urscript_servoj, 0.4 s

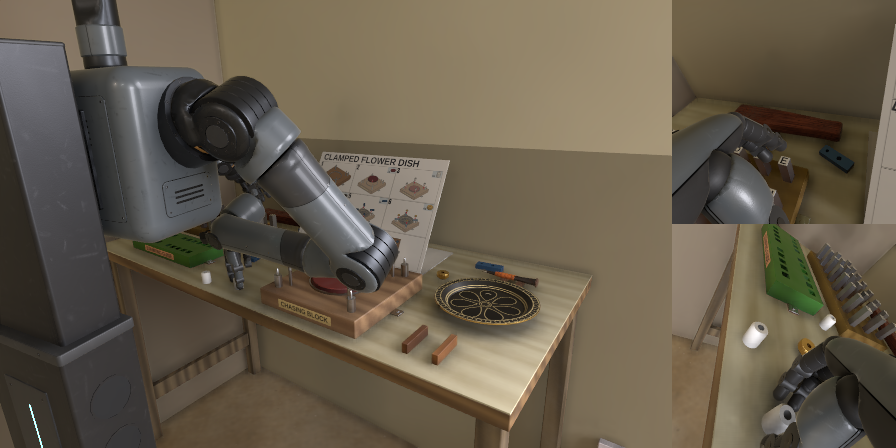R joints 21 37 -74 125 7 -63 39, 346 56 24, 0 0 -100, 64 77 0, 33, tips 17 22 124, 26 72 125, 6 72 125, -13 40 66. L joints 23 42 -32 111 21 -73 85, 627 178 152, 17 -39 -91, -87 -49 4, 96, tips 17 12 122, 29 -106 123, 6 -107 125, -13 -40 67. Torso joints 687. Base. Camera -426 -651 469, 84 46 -29, 47 -88 -4
servoj([0.3631, 0.6375, -1.2987, 2.1876, 0.1166, -1.0992, 0.6727]) # right
rq_move(168) # right
set_thumb([0.017, 0.022, 0.124]) # right
set_index([0.026, 0.072, 0.125]) # right
set_middle([0.006, 0.072, 0.125]) # right
set_ring([-0.013, 0.040, 0.066]) # right
servoj([0.4097, 0.7348, -0.5530, 1.9327, 0.3658, -1.2736, 1.4756]) # left
rq_move(0) # left
set_thumb([0.017, 0.012, 0.122]) # left
set_index([0.029, -0.106, 0.123]) # left
set_middle([0.006, -0.107, 0.125]) # left
set_ring([-0.013, -0.040, 0.067]) # left
set_torso([0.687])
set_base([0.000, 0.000, 0.0000])

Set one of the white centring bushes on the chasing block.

rq_move(209) # right
set_thumb([0.017, 0.029, 0.124]) # right
set_index([0.025, 0.064, 0.125]) # right
set_middle([0.006, 0.065, 0.125]) # right
set_index([0.029, -0.106, 0.124]) # left
set_middle([0.006, -0.106, 0.125]) # left
